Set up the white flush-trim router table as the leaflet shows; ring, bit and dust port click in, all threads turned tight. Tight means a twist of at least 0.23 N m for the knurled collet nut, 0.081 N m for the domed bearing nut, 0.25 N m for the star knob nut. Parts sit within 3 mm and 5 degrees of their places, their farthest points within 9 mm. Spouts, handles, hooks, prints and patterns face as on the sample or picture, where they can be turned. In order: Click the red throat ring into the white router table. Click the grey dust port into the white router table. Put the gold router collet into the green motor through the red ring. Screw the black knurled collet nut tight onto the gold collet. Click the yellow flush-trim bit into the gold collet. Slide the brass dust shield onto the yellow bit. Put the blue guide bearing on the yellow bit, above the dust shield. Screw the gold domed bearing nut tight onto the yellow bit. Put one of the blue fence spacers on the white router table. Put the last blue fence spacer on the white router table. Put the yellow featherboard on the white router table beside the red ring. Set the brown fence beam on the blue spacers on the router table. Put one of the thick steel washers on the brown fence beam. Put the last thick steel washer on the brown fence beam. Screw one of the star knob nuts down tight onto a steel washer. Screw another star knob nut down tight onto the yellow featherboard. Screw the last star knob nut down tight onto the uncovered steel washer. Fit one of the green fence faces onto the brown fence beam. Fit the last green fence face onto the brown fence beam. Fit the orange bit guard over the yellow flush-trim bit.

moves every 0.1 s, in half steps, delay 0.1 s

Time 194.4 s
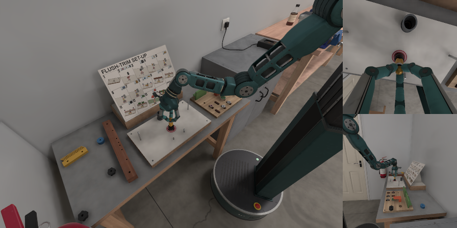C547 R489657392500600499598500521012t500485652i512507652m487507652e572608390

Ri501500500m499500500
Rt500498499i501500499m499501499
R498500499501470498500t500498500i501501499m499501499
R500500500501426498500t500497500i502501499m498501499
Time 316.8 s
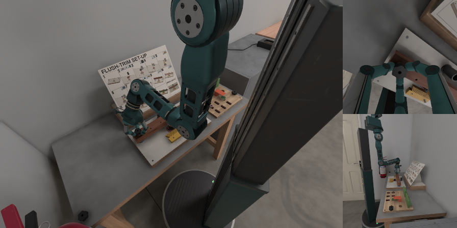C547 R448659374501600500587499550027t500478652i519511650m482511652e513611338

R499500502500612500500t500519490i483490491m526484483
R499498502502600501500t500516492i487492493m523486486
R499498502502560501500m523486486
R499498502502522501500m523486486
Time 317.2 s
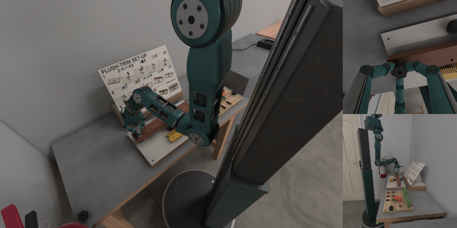C547 R448659374501600500598499478026t500478651i519511650m482510652e520610334

Rt500519491i484491491m525484484
Rt500521489i481489489m528482481
Rt500516492i485492492m522487487
Rt500505498i496497498m507496497
R500498503500502500500t500499500i501500500m499500500
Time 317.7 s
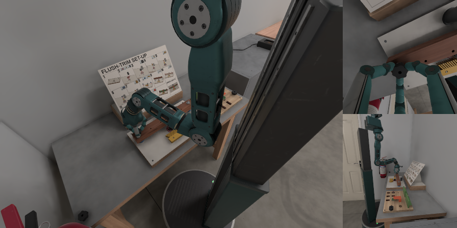C547 R448659374500600500597500475027t500478652i519511650m482511652e520610334

Rt500498500i501501500m499501500
R499500502500490500500t500498500i502501500m499501500
R500500500500452500500t500498500i502501500m499501500
R500502500498414499500t500494500i506503501m494503499
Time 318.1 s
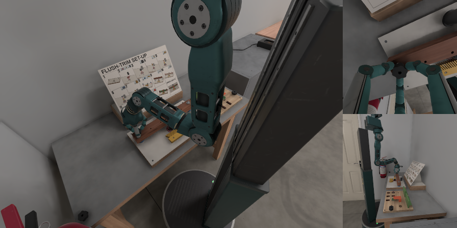C547 R448659374500600500600500496034t500475652i522512650m478513653e519610334

R500500500498392499500t500493500i507504501m492505499
R500500500500386500500t500499500i501501502m500500499
R500500500499386502500t500499501m499500500
R500500500499392502500t500499500i498499501m499500500
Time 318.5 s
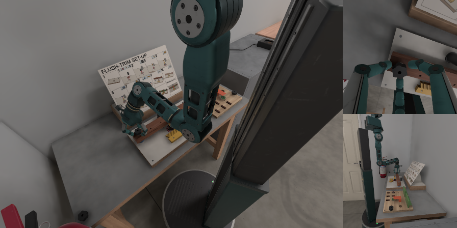C547 R448659374500600501578499562042t500471652i525514652m475515652e511611341

R499500502498432499500t500498500i497498500
R499500502498474499500i496498500
hold
Ri497498500
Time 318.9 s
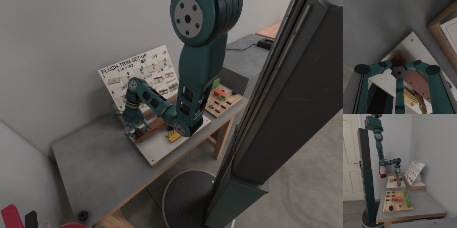C547 R448659374500600500555500583042t500469652i521512652m473516652e506610345

Ri496498500
hold
Rt500505499i494496497m506496498
R501500498t500515495i483490490m519489492
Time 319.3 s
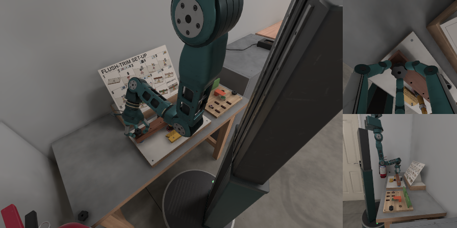C547 R448659374500600500556500583038t500470652i519511652m474515652e506610345

Rt500523490i473484482m528484485
Rt500520490i472484480m526485484
Rt500518491m525486485
R500498497500532500500i473484481
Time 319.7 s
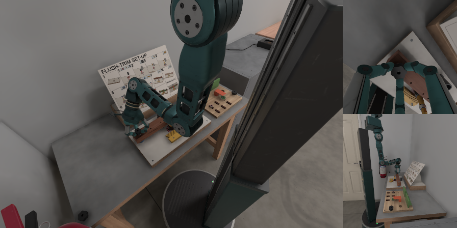C547 R448659374500600500558500582027t500477650i517510651m480512650e506610345

R500498497501576498500
R503498497500606500500t500517492
R500498497502614501500
R500498497502614501500
